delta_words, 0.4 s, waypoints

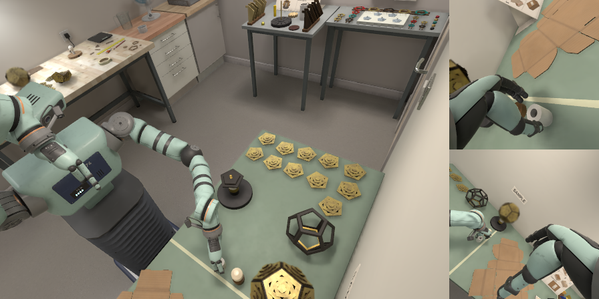R -407 427 353, 0 100 0, 80 0 -60, 61, tips 13 -11 103, 13 89 104, 5 37 62. L -163 866 293, 0 100 0, -19 0 98, 47, tips 13 -10 105, 18 -69 105, 4 -70 105. Base. Camera 927, -12 73 68, 99 16 0

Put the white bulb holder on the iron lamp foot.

R near 1 tipaway 0 open 1t500500500i501500500m500500500 L down 27 tipaway 0 close 1t500500500i500501500m500501500 B500500500
